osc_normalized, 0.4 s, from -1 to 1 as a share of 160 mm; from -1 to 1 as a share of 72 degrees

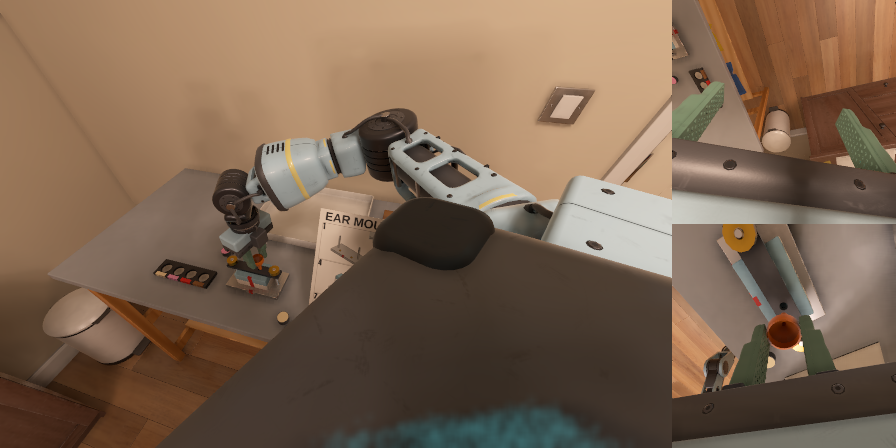R 515 -224 919, 1 -1 -100, 21 -98 1, 30. L 459 175 1281, 0 0 -100, 0 100 0, 110. Base. Head -47 44. Camera 93 -60 1429, 49 -53 -69, -74 -68 0

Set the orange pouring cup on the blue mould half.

[0.035, 0.005, -0.023, 0.000, 0.000, 0.000, 0.49, 0.000, 0.000, 0.000, 0.000, 0.000, 0.000, -1.00, 0.000, 0.000, 0.000, 0.000, 0.000]
